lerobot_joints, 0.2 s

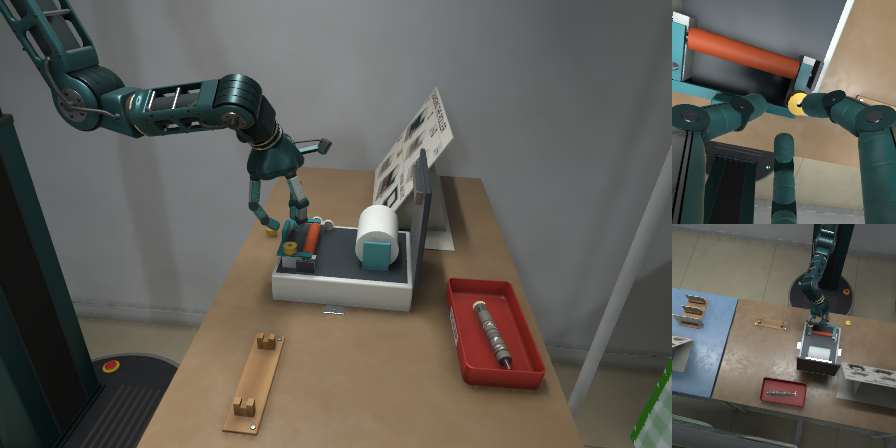R joints 7 17 85 38 -88 92, 533 6 929, 20 -6 -98, -18 -98 2, 35, tips 0 -25 153, 22 13 152, -22 13 152. Torso joints 819. Base. Camera 712 -728 1353, -11 86 -50, 99 14 2
{"j1.pos": 7.2, "j2.pos": 17.0, "j3.pos": 84.7, "j4.pos": 38.0, "j5.pos": -88.1, "j6.pos": 92.1, "grip.pos": 23, "thumb_x.pos": 0.0, "thumb_y.pos": -25.4, "thumb_z.pos": 152.5, "index_x.pos": 22.4, "index_y.pos": 12.9, "index_z.pos": 152.5, "middle_x.pos": -22.1, "middle_y.pos": 12.7, "middle_z.pos": 152.5, "t1.pos": 819.1, "forward.pos": 0.0, "left.pos": 0.0, "turn_left.pos": 0.0}

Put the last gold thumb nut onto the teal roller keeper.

{"j1.pos": 6.2, "j2.pos": 16.2, "j3.pos": 86.4, "j4.pos": 36.7, "j5.pos": -98.6, "j6.pos": 66.6, "grip.pos": 24, "thumb_x.pos": 0.0, "thumb_y.pos": -24.8, "thumb_z.pos": 152.0, "index_x.pos": 22.8, "index_y.pos": 12.6, "index_z.pos": 152.4, "middle_x.pos": -21.8, "middle_y.pos": 13.0, "middle_z.pos": 152.5, "t1.pos": 819.1, "forward.pos": 0.0, "left.pos": 0.0, "turn_left.pos": 0.0}
